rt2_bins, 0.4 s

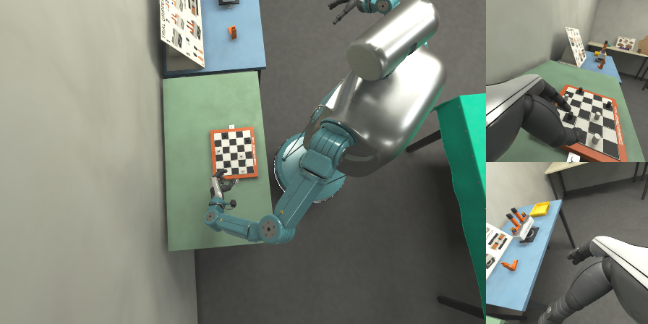R 319 -371 247, 51 63 -59, 54 -77 -35, 96, tips 15 -12 123, 21 106 124, 4 106 125. L 293 432 96, -13 -77 -63, -98 20 -4, 20, tips 15 -22 124, 15 -72 126, 6 -43 73. Base. Camera 97 578 1399, 14 -17 -98, -82 -58 -1

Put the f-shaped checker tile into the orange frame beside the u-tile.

0 128 128 128 128 128 128 0 128 128 128 128 128 128 128 128 128 86 164 169 128 128 128 200 128 128 128 128 128 128 128 128 128 128 128 128
